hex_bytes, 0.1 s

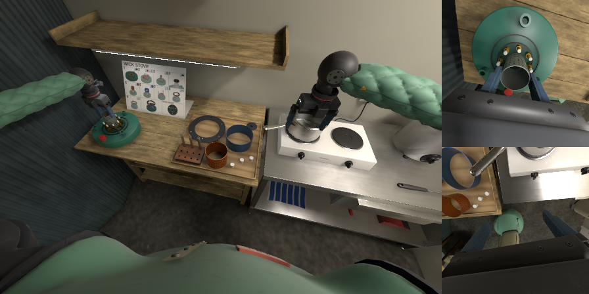R 306 433 424, 0 100 0, 100 0 -9, 110. L -618 611 683, 0 100 0, 97 0 -23, 55. Base. Camera 1557, 0 80 60, 100 0 0

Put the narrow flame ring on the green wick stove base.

8008008008008008000008007FF81A800800800961800800800
